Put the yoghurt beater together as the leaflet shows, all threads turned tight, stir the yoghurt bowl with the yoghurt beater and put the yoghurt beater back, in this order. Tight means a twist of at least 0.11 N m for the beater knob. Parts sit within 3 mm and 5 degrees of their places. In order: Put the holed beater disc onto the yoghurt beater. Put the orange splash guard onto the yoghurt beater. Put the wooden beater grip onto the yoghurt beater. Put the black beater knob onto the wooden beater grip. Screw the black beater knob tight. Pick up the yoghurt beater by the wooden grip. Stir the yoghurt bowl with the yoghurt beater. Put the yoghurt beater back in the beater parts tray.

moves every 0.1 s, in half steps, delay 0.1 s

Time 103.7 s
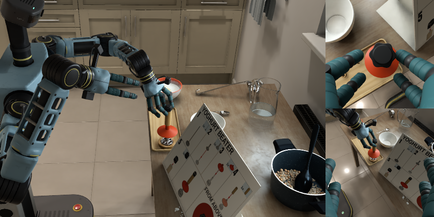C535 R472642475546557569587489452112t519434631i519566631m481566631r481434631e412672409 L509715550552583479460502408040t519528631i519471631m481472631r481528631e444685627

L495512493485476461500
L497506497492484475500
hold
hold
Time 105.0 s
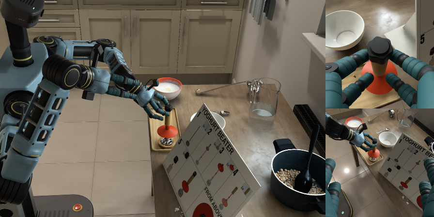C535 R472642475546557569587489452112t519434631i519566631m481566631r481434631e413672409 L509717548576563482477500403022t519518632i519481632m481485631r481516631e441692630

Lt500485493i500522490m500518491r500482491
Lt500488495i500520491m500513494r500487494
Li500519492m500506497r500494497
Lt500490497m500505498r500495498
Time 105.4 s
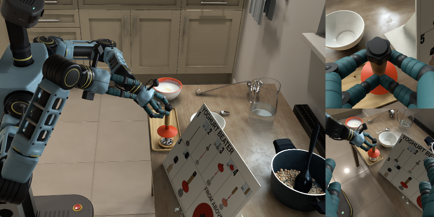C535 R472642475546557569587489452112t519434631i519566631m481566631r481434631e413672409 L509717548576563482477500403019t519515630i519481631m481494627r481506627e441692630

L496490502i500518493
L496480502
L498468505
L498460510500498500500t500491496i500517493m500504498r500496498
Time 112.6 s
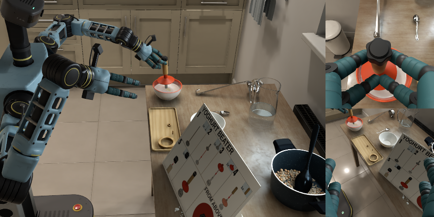C535 R472642476546557568587489452112t519434631i519566631m481566631r481434631e413673409 L504713640578563506508499400019t519516631i519481631m481494627r481506627e389678662

L535498459
L549498477
L551498502
L545498524e532506493
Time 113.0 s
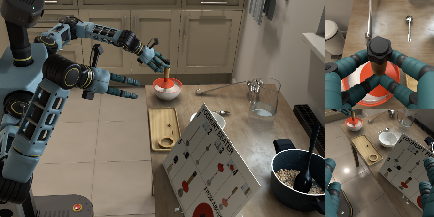C535 R472642476546557568587489452112t519434631i519566631m481566631r481434631e413673409 L509713633577563506508499400019t519516631i519481631m481494627r481506627e397681661

L527496543e508498499
L506496554e489488505
Re504502500 L481496552e468488507
L462498542
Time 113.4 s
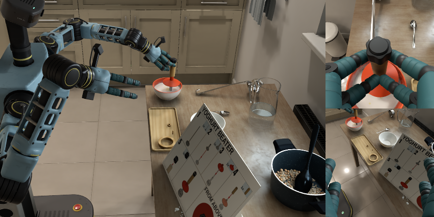C535 R472642476546557568587489452112t519434631i519566631m481566631r481434631e412672409 L515713638577563506508499400019t519516631i519481631m481494627r481506627e400682660

L448498520t500490497i499520492
L443498498
L451496473
L466498456
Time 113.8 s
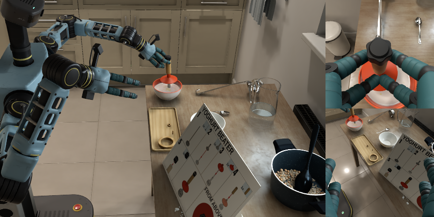C535 R472642476546557569587489452112t519434631i519566631m481566631r481434631e412672409 L508713643578563506508499400019t519516631i519482631m481494627r481506627e392679662

L492498445
L514498446i499518492m500505498r500495498
L535498459
L547498478
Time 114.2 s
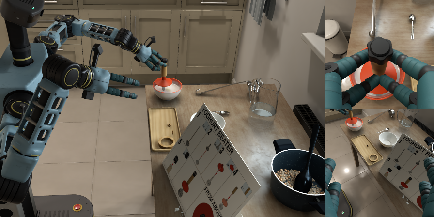C535 R472642476546557568587489452112t519434631i519566631m481566631r481434631e413672409 L505713635577563506508499400019t519517631i519482631m481494627r481506627e392679662

L549498503t500490497i499517493m500504498r500496498
L543498525i499517493
L527498543499502498500i499517493
L507498553i499516493
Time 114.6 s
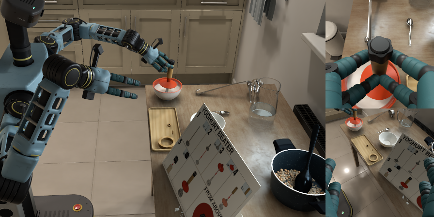C535 R472642476546557568587489452112t519434631i519566631m481566631r481434631e413672409 L513713634577564506508499400019t519517631i519482630m481494627r481506627e400682660

L483496551i499516493
L462496542
L448496520
L443498498t500491497i499516494m500503499r500497499
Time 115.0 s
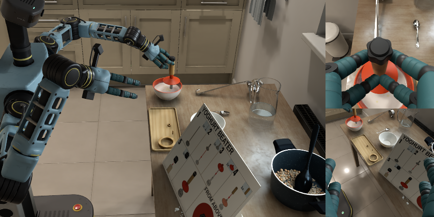C535 R472642476546557569587489452112t519434631i519566631m481566631r481434631e412672409 L513713642577563505507499400019t519517631i519482630m481494627r481506627e396681661

L451498473
L466498456
L490498446
L512500447
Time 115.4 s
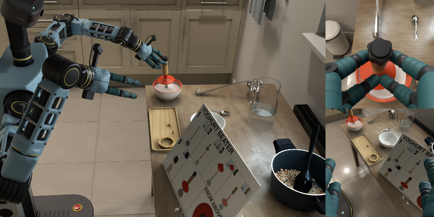C535 R472642476546557568587489452112t519434631i519566631m481566631r481434631e413672409 L505713640578563505508499400019t519517631i519482631m481493627r481507627e389678662

L535500459
L549498477
L551498502i499515494r500497499
L545496524i499515494
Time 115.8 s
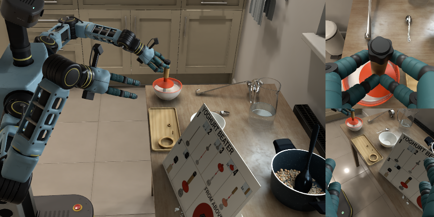C535 R472642476546557568587489452112t519434631i519566631m481566631r481434631e413672409 L509713633577563505507499400019t519517631i519482630m481493627r481507627e396681661

L525496544i499515494
L506496554i499515494
L481496552
L462498542
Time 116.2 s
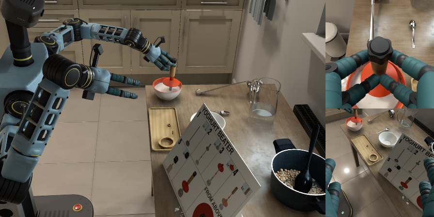C535 R472642476546557568587489452112t519434631i519566631m481566631r481434631e412672409 L515713638577563505507499400019t519517631i519482630m481493627r481507628e400682660

L450498519
L445498499
L459498489
L475498493
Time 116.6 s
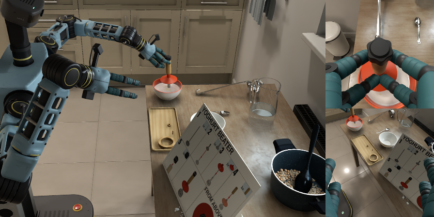C535 R472642476546557569587489452112t519434631i519566631m481566631r481434631e412672409 L508713643578563505507499400019t519517631i519482630m481493627r481507628e392679662

hold
hold
hold
L497498499
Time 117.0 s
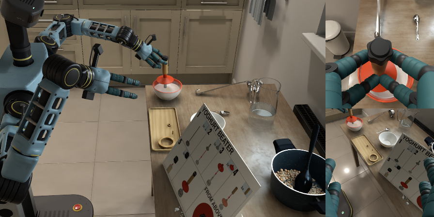C535 R472642476546557568587489452112t519434631i519566631m481566631r481434631e413672409 L505713642578563505507499400019t519517631i519482630m481493627r481507628e389678662

hold
hold
hold
hold
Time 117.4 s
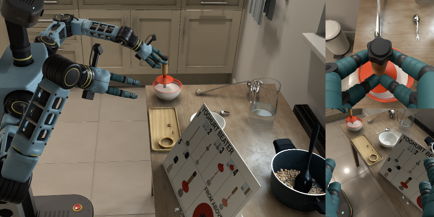C535 R472642476546557568587489452112t519434631i519566631m481566631r481434631e413672409 L505713642577563505507499400019t519517631i519482630m481493627r481507628e389678662

hold
L491498480
L488498462
L499496446
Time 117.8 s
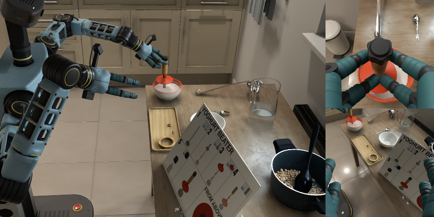C535 R472642476546557568587489452112t519434631i519566631m481566631r481434631e413672409 L505713642577563505507499400019t519517631i519482630m481493627r481507628e389678662

L517496447
L536498461
L548498480e557514491
L550498505
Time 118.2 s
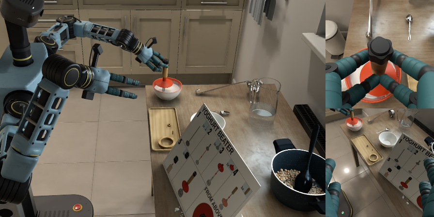C535 R472642476546557568587489451112t519434631i519566631m481566631r481434631e413672409 L507713633577563505508499400019t519517631i519482630m481493627r481507628e394681661

L544496527
L524496546
L504496555
L478496551
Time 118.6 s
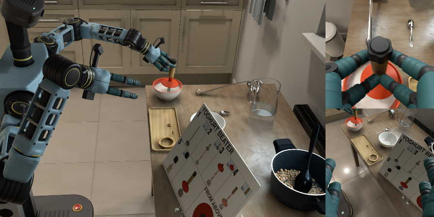C535 R472642476546557568587489451112t519434631i519566631m481566631r481434631e413673409 L515713636577563505507499400019t519517631i519482630m481493627r481507628e400682660

L460498539
L446498516
L444498496
L453498472
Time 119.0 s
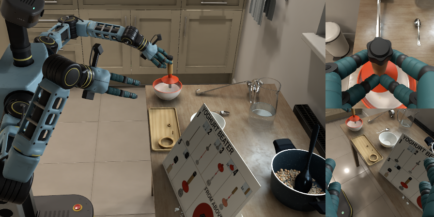C535 R472642476546557569587489452112t519434631i519566631m481566631r481434631e413673409 L510713643578563505507499400019t519517631i519482630m481493627r481507628e393680661

L470498454
L494498446
L515500448
L536498461
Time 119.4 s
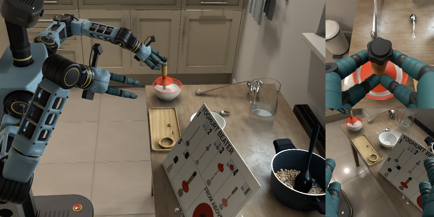C535 R472642476546557568587489452112t519434631i519566631m481566631r481434631e413673409 L504713637578563505508499400019t519517631i519482630m481493627r481507628e390678662

L548498480i499514495m500503499r500498499
L550498505
L544498527
L525496544
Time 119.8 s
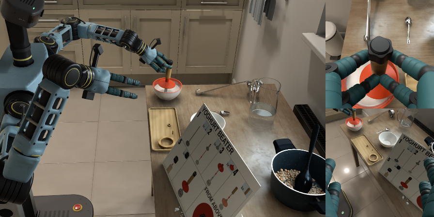C535 R472642476546557568587489451112t519434631i519566631m481566631r481434631e413673409 L512713633577563505507499400019t519517631i519482631m481494628r481507628e399682660

L504496555
L478496551
L459498541
L446498516
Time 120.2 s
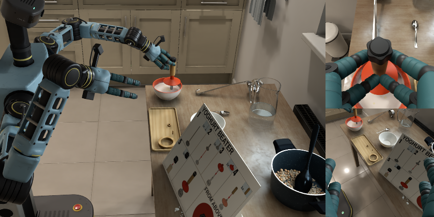C535 R472642476546557569587489452112t519434631i519566631m481566631r481434631e413673409 L514713641577563505507499400019t519517631i519482631m481494628r481507628e398681660

L444498496
L453498472
L470498454
L494498444
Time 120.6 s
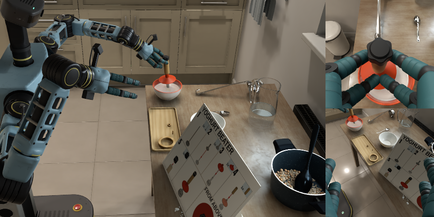C535 R472642476546557569587489452112t519434631i519566631m481566631r481434631e413673409 L506713642578563505508499400019t519517631i519482631m481494628r481507628e390678662

L514498446
L536498461
L549498481
L550498505
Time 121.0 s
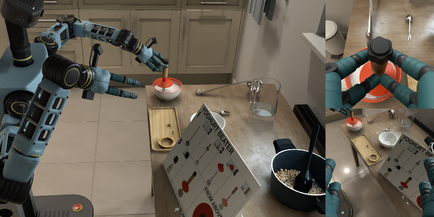C535 R472642476546557568587489452112t519434631i519566631m481566631r481434631e413673409 L507713633577563505508499400019t519517631i519482631m481494628r481507628e394680661

L544498527
L525496544
L504496555
L478498551
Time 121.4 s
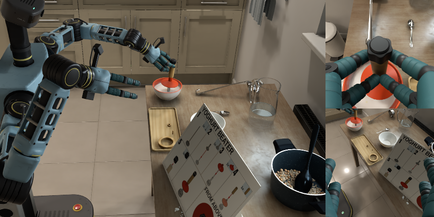C535 R472642476546557568587489452112t519434631i519566631m481566631r481434631e413673409 L515713636577563505507499400019t519517631i519482631m481494628r481507628e400683660

L459498541
L447498518
L446498495
L453498472
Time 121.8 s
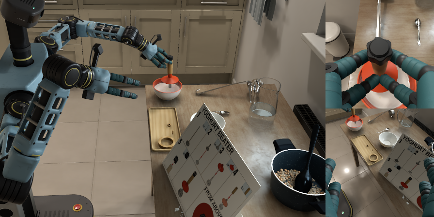C535 R472642476546557569587489452112t519434631i519566631m481566631r481434631e413673409 L510713643578563505507499400019t519517631i519482631m481494628r481507628e393680661

L470498454
L492498445
L514498446
L536498461
